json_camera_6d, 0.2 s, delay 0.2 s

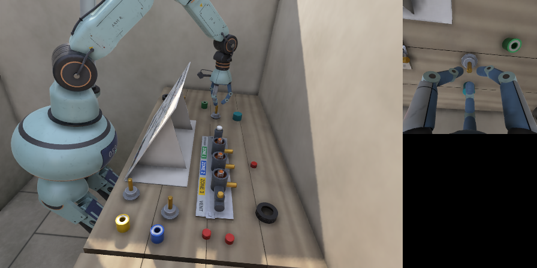R 75 -151 1068, -8 84 53, 46 -44 77, 30, tips 0 -23 147, 20 12 146, -20 11 146. Base. Camera 521, 8 -84 -53
{"arm": {"position": [0.075, -0.151, 1.068], "rotation": [-0.885, -0.307, 0.350, 0.458, -0.442, 0.771], "gripper": 0.030, "thumb": [0.000, -0.023, 0.147], "index": [0.020, 0.012, 0.146], "middle": [-0.020, 0.011, 0.146]}, "base": [0.000, 0.000, 0.000]}

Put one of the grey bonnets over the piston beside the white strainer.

{"arm": {"position": [0.073, -0.127, 1.083], "rotation": [-0.885, -0.307, 0.350, 0.458, -0.443, 0.771], "gripper": 0.030, "thumb": [0.000, -0.023, 0.147], "index": [0.020, 0.012, 0.146], "middle": [-0.019, 0.011, 0.147]}, "base": [0.000, 0.000, 0.000]}
